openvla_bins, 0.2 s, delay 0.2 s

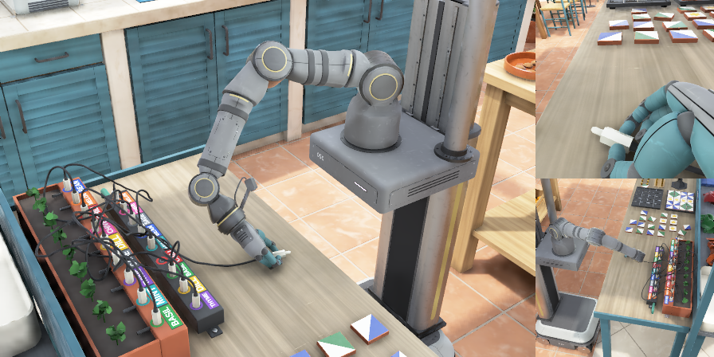R 25 169 1279, 67 48 57, 22 60 -77, 4, tips 14 25 91, 16 46 91, 5 36 60. Base. Camera 841, 0 -84 -54

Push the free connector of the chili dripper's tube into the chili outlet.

117 110 114 127 115 152 0 128 127 129 128 129 130 128 128 127 128 128 128
